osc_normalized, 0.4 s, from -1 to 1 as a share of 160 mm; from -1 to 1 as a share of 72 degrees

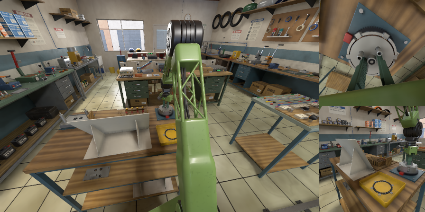R 783 -208 70, 0 0 -100, 84 54 0, 27. Base. Head -22 32. Camera 23 161 623, 78 -31 -54, -37 -93 0

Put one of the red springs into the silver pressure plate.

[0.013, 0.042, 0.183, 0.000, 0.000, -0.041, 0.48, 0.000, 0.000, 0.000, 0.000, 0.000]
